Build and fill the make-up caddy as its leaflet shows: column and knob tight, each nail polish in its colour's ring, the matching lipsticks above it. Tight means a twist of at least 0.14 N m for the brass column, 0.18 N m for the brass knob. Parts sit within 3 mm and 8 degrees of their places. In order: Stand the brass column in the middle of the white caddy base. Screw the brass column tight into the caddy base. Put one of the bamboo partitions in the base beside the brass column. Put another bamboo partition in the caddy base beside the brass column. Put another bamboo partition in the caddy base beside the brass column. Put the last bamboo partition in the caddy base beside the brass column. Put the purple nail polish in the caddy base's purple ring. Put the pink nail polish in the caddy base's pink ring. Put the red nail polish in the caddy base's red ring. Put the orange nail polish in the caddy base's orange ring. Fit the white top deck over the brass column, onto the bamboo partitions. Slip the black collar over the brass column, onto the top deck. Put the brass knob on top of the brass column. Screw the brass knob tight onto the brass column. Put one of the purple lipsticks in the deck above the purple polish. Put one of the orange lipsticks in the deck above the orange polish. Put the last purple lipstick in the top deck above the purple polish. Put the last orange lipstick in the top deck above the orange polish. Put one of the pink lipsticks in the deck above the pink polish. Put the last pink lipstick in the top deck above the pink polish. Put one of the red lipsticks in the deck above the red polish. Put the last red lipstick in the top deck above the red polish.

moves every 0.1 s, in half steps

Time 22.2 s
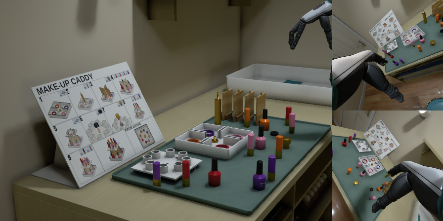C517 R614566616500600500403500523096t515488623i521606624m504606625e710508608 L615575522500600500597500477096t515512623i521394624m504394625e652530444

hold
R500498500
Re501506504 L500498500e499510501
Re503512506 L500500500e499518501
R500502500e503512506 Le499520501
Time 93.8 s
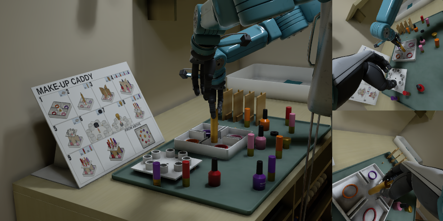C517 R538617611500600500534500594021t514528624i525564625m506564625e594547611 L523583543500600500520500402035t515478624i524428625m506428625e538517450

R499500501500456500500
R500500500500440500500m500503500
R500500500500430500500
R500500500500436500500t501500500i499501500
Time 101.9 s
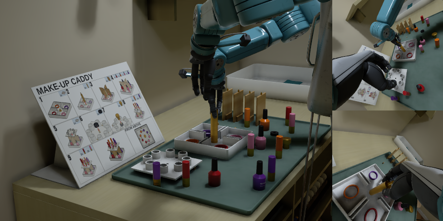C517 R537617611499600500535500594016t508531623i524560625m507563625e594548610 L522583543500600500520500402035t515478624i524428625m506428625e538517450

Rt500499500i500502500m500502500
R501498499t500499500i500502500m500502500
Rt500498500i500502500m500503500
Rt503496501i499505500m500504500
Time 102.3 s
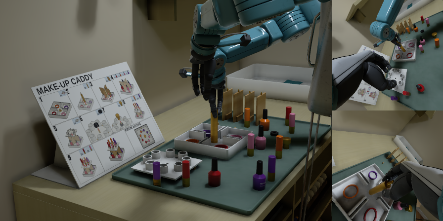C517 R538617611499600500536500593020t508529623i525563625m507565625e594548610 L523583543500600500520500402035t515478624i524428625m506428625e538517450

R500496500t505496501i499506500m500503500
R500486500t505497501
R500470500t504499500i500502500e491482522
R499444501e489468535
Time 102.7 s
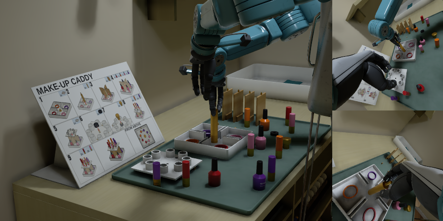C517 R538614610499600500536500593028t513525624i524569625m507568625e594547612 L523583543500600500520500402035t515478624i524428625m506428625e538517450

R501426504500498500500i500499500e490460548
R519426521500486500500t501500500e503460582
R538432541500472497500e521458611
R556452563500458497500e540452629
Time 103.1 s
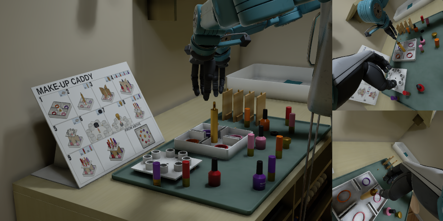C517 R540600613498600500529500596028t515525624i524568625m507568625e595538629 L522583543500600500520500402035t515478624i524428625m506428625e538517450

R573480582500444497500e570460640
R586502595500434497500e598466641
R590512600499430499500e618466630
R590514597499432499500e636466614
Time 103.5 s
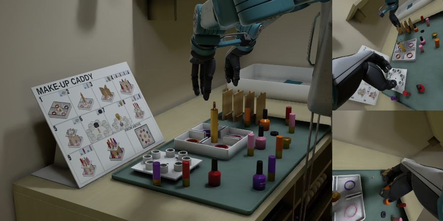C517 R558597634499600500479499598028t515525624i524568625m507568625e614530659 L523583543500600500520500402035t515478624i524428625m506428625e538517450

R590514594499432499500e655470594
R587514594499432499500e670466574
R587516594500434500500e672462550
R579530585500440500500e652472526
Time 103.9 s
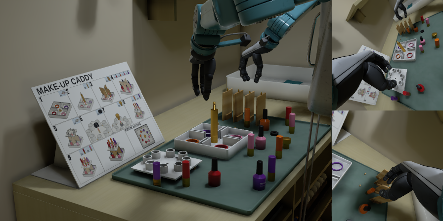C517 R577600655500600500434500575028t515525624i524568625m507568625e648523676 L523583543500600500520500402035t515478624i524428625m506428625e538517450

R564548569500450500500e613486507
R544552547500468500500
R520540522500486500500
R504526504500496500500
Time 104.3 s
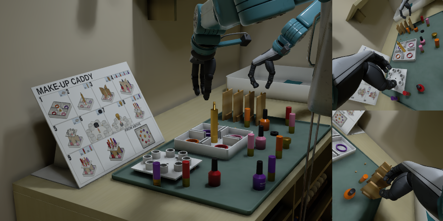C517 R587609666500600500417500556028t515525624i524568625m507568625e664522677 L523583543500600500520500402035t515478624i524428625m506428625e538517450

hold
hold
hold
hold
hold
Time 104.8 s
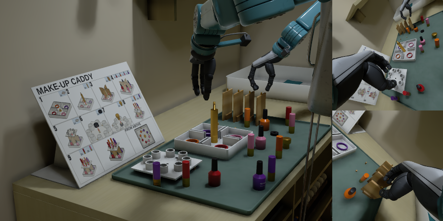C517 R587611665500600500417500556028t515525624i524568625m507568625e664523677 L523583543500600500520500402035t515478624i524428625m506428625e538517450

R499514501t500504500i500495500m500495500
R500528503
R501538501i500495500m500495500
R500538500t500503500i500494500m500494500
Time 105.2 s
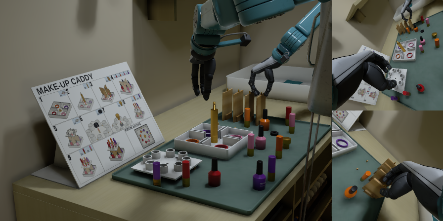C517 R587617666500600500417500556019t515529624i524563626m507563625e662525676 L523583543500600500520500402035t515478624i524428625m506428625e538517450

R500528500t500503500i500495500m500495500
R500516500i500494500m500494500
Rt500503501i500494500m500494500
Rt500504501i500494500m500494500
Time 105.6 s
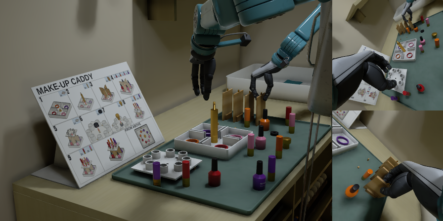C517 R586620666500600500417500556009t515532625i524556626m507556626e661528676 L523583543500600500520500402035t515478624i524428625m506428625e538517450

Rt500504500i500494500m500494500
Rt500507500
Rt500503499i499498499m500499499
Rt500508498i499497498m499497498
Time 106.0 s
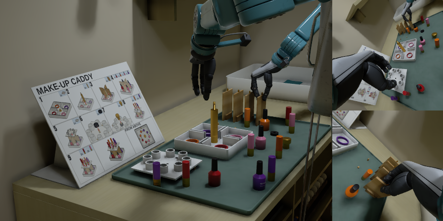C517 R586620666500600500417500556003t515535625i524553626m507553626e661528676 L523583543500600500520500402035t515478624i524428625m506428625e538517450

Rt501512496i498494498m499495497
Rt501515495i498493497m499493496
hold
Ri498492497m500493497
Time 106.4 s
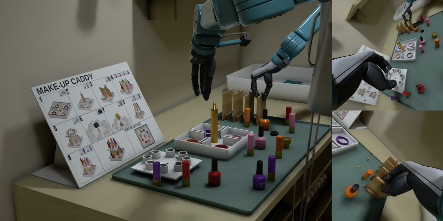C517 R587620666500600500417500556001t515536625i524552626m506552625e661528676 L523583543500600500520500402035t515478624i524428625m506428625e538517450

R500498500t502514495
R500486500
R500468500
R499440499e517466506
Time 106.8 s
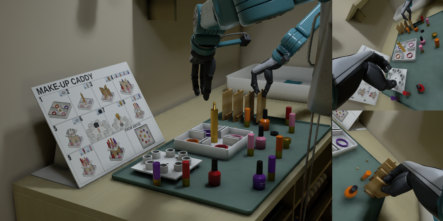C517 R587615666500600500417500556001t515536624i524552626m507552625e662526676 L523583543500600500520500402035t515478624i524428625m506428625e538517450

R493416493e517456506
R480406475e503460506
R463408458e477468505
R448420441e446476504
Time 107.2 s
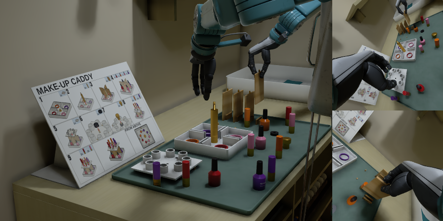C517 R582598661499600500417499556001t515536624i524552626m507552626e662518677 L523583543500600500520500402035t515478624i524428625m506428625e538517450

R439430431501500499500e422478501
R436438428e408478495
R435440427
R432446424501500499500
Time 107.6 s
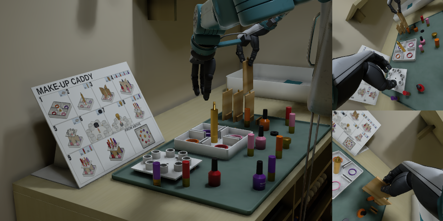C517 R567582643500600501417499556001t515536624i524552626m507552626e644513676 L523583543500600500520500402035t515478624i524428625m506428625e538517450

R429452421
R429460418e395484461
R428468417e398484452
R425476417501500499500e399492441
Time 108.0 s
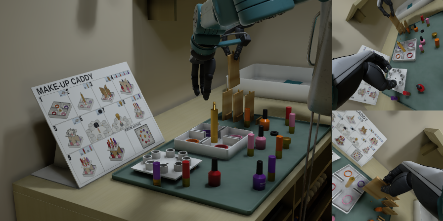C517 R552574625501600502417500556001t515536624i524552626m507552626e621510668 L523583543500600500520500402035t515478624i524428625m506428625e538517450

R425484417e403496434
R425494414e411500427
R427506415501500501500
R432526424
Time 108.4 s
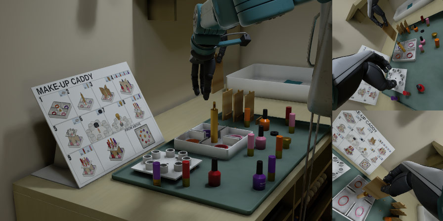C517 R536574607502600503417500556001t515536624i524552626m507552626e602510651 L522583543500600500520500402035t515478624i524428625m506428625e538517450

R443550436501500501500m499492496
R462568456
R478578477e482544463
R492580494e492542477
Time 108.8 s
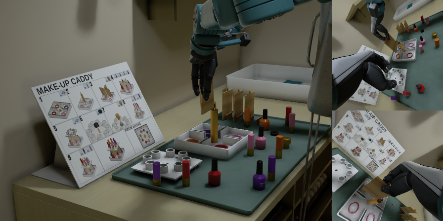C517 R529589598502600503417500556001t515536624i524552626m507552626e594519639 L523583543500600500520500402035t515478624i524428625m506428625e538517450

R499578499e499542484
R500576500
R500570500e508552488
R501554501500500500500e512552492
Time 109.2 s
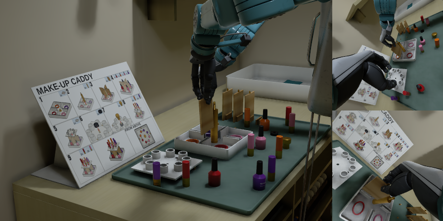C517 R529603598502600503417499556001t515536624i524552626m507552626e594529635 L523583543500600500520500402035t515478624i524428625m506428625e538517450

R501534501
R501518501
R500506500
hold
hold
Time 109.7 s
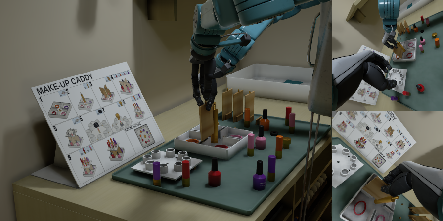C517 R529608598502600503417500556001t515536624i524552626m507552626e595534634 L523583543500600500520500402035t515478624i524428625m506428625e538517450

hold
R501504504503500503500
R504508507505502506500
R504512507505502506500
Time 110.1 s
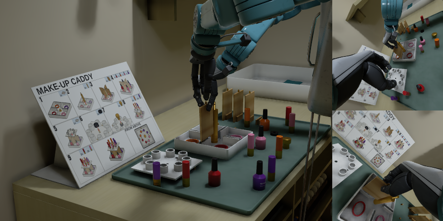C517 R529609599499600506418496557001t515536624i524552626m507552626e595535634 L523583543500600500520500402035t515478624i524428625m506428625e538517450

R501514504
R500516500
R500514500
R500508500
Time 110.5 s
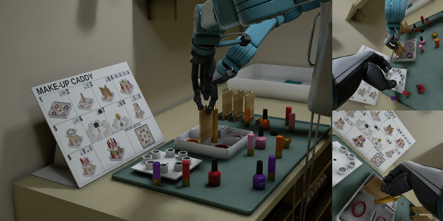C517 R529612600498600506418495557001t515536624i524552626m507552626e596537634 L523583543500600500520500402035t515478624i524428625m506428625e538517450

hold
hold
hold
R500510500496500501500t501507498i499497499m499496498
R501522501493500504500t501500500i500499500m500499500
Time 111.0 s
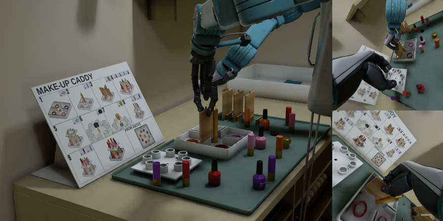C517 R529613600498600504418495557002t515536625i524552626m507552626e596537634 L523583543500600500520500402035t515478624i524428625m506428625e538517450

R503522503t500499500i500501500m500501500
R501516501t500499500i500502500m500502500
R500508500t500499500i500504500m500503500
Rt500498500i500503500m500503500
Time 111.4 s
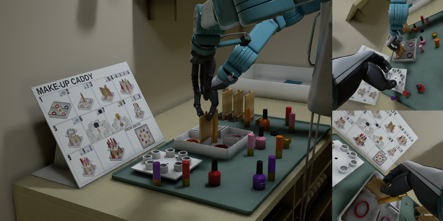C517 R530616600497600503418495557006t515533625i524555626m507555626e597540634 L523583543500600500520500402035t515478624i524428625m506428625e538517450

R500500500t500492499i500512500m500510499
R500498500i500511500m499511500
R500486500t500496500m499509500
R501470501i500503499
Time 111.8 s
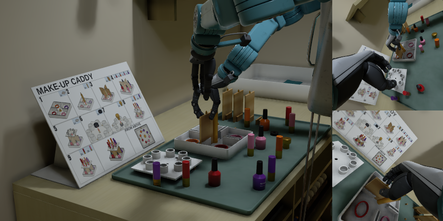C517 R530615600497600503418495557023t515527624i524565626m507565626e597539634 L523583543500600500520500402035t515478624i524428625m506428625e538517450

R508448514e502464531
R520432530e511452550
R542440562499500499500e535454576
R562458590e560460594
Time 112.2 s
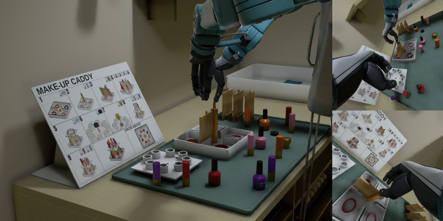C517 R536602610496600503418495557024t515527625i524566625m507566626e601531645 L522583543500600500520500402035t515478624i524428625m506428625e538517450

R570474605e577466595
R572482607497498497500e586466587
R572490607
R574498606
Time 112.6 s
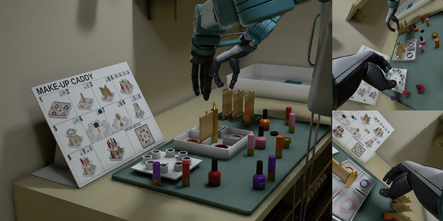C517 R551598633497600501417497556024t515527625i524566625m507566626e619524665 L523583543500600500520500402035t515478624i524428625m506428625e538517450

R572506607500500497500e603482555
R572516607499500496500e603482544
R570524605e601490532
R570530602499500499500e595490523
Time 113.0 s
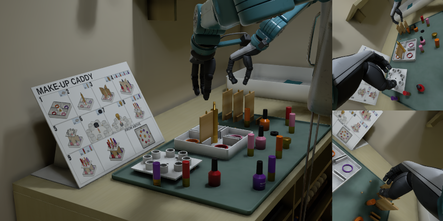C517 R566602656499600501417499556024t515527625i524566625m507566626e641521675 L523583543500600500520500402035t515478624i524428625m506428625e538517450

R567534596
R558536586499500499500
R539534557
R517526528
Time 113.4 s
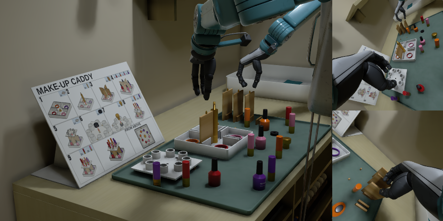C517 R577610671500600500417500556024t515527625i524566625m507566626e656521677 L523583543500600500520500402035t515478624i524428625m506428625e538517450

R505516509
hold
hold
hold
hold
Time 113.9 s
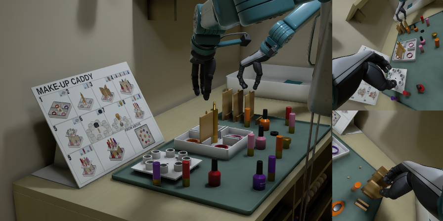C517 R577611672500600500417500556024t515527625i524566625m507566626e656522677 L523583543500600500520500402035t515478624i524428625m506428625e538517450

R500514500t500507500i500496501m500494500
R501528501
R500538500i500495500m500494500
R500538500t500506500i500493500m500494500e486514497
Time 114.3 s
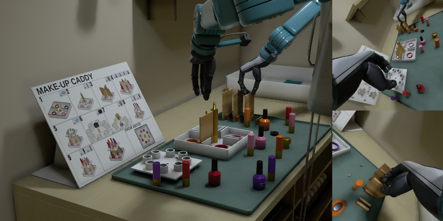C517 R577617672500600500417500556012t516534625i524561626m507560626e655525676 L523583543500600500520500402035t515478624i524428625m506428625e538517450

R500528500t500505500i500493500m500494500e489512497
R500514500t500505500i500494500m500494500e496506498
R500506500t500505499i500493499m500494499
Ri499497499m500498499
R500502500t500509496i499496498m499497497
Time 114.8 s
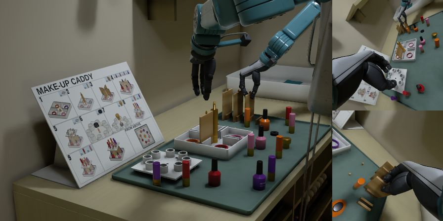C517 R577620672500600500417500556003t515537625i525554626m507555626e653527676 L523583543500600500520500402035t515478624i524428625m506428625e538517450

Rt501514495i498495498m499495497
Rt501514495i498494498m499494497
hold
Ri499493497
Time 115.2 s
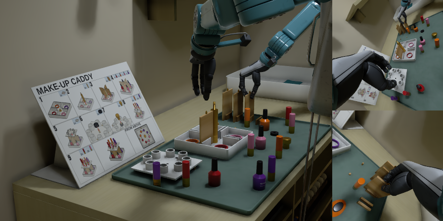C517 R577620672500600500417500556001t515539624i523555626m506555625e653527676 L523583543500600500520500402035t515478624i524428625m506428625e538517450

hold
R501498501
R500484500
R500464500
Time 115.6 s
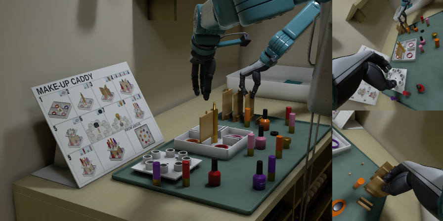C517 R577619672500600500417500556001t515538624i524554625m506555625e653526676 L523583543500600500520500402035t515478624i524428625m506428625e538517450

R500432500
R500404500500498500500
R496386498500496500500e528440507
R485386492500490500500e517442503
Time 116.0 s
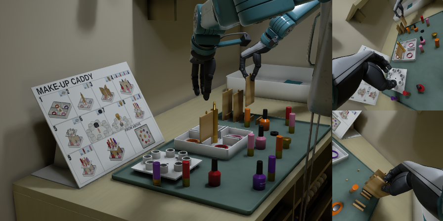C517 R577600672499600500416499555001t515538624i524554625m506555625e659516677 L523583543500600500520500402035t515478624i524428625m506428625e538517450

R457408477500472497500e489450502
R425438463500452497500e448458499
R403482451499440499500
R396514447499434499500
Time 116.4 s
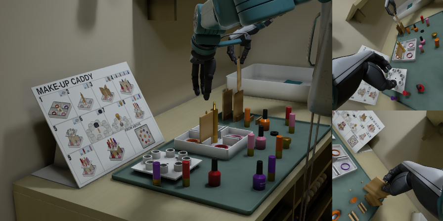C517 R563586664500600500403500526001t515538624i524554625m506555625e650507677 L523583543500600500520500402035t515478624i524428625m506428625e538517450

R407530444499436499500e396502479
R417528443497440500500e405514474
R423530435497440500500e415534470
R426532426499438501500e429568468
